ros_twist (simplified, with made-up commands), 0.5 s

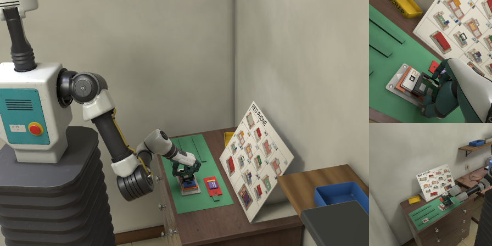R 252 -437 40, 1 -1 -100, 34 -94 1, 26, tips 16 19 107, 16 75 108, 7 45 63, -10 43 56, -22 42 51. Base. Camera -1275 -688 1196, 85 14 -51, 13 -99 -5

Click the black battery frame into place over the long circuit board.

twist: {linear: {x: -0.001, y: -0.001, z: -0.004}, angular: {x: 0.00, y: 0.00, z: 0.00}}
gripper: {position: 0.011}
thumb: {thumb_x: 0.000, thumb_y: 0.000, thumb_z: 0.000}
index: {index_x: 0.000, index_y: 0.000, index_z: 0.000}
middle: {middle_x: 0.000, middle_y: 0.000, middle_z: 0.000}
ring: {ring_x: 0.000, ring_y: 0.000, ring_z: 0.000}
little: {little_x: 0.000, little_y: 0.000, little_z: 0.000}
cmd_vel: {linear: {x: 0.000, y: 0.000}, angular: {z: 0.000}}
